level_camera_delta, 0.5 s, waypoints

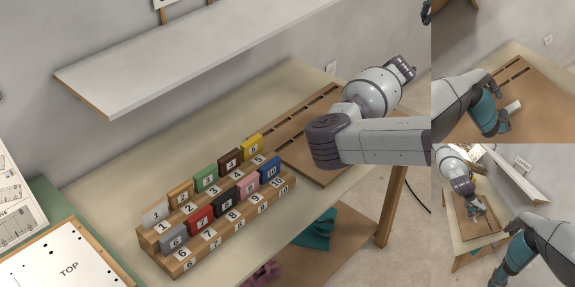R 740 743 1473, 0 100 0, -99 0 13, 119, tips 21 -14 152, 30 130 154, 6 130 155. L 442 1006 1326, 0 100 -1, 67 -1 -74, 16, tips 24 -33 133, 25 -84 135, 9 -54 92. Base. Camera 1824, -4 64 77, 100 7 0

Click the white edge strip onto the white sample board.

R500500500500501500500t500500500i500500500 L499510500501500500501t499501501i500500499m500500500 B501501500
